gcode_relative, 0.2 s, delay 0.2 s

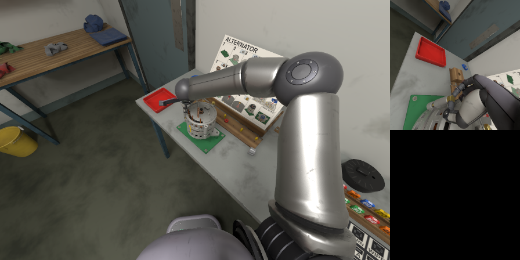R 576 -8 154, 0 0 -100, 100 -6 0, 5, tips 14 24 91, 16 48 93, 6 36 62, -8 34 55. Base. Head -6 54. Camera 124 -8 613, 58 -6 -81, -10 -100 0

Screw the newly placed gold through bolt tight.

G91 G1 X-0.4 Y-0.2 Z0.1 A0.1 B0.1 C-12.0 S0.0
M100 (thumb) 0.0 3.2 -2.2
M100 (index) 0.9 -3.5 -2.4
M100 (middle) 0.0 0.0 -1.0
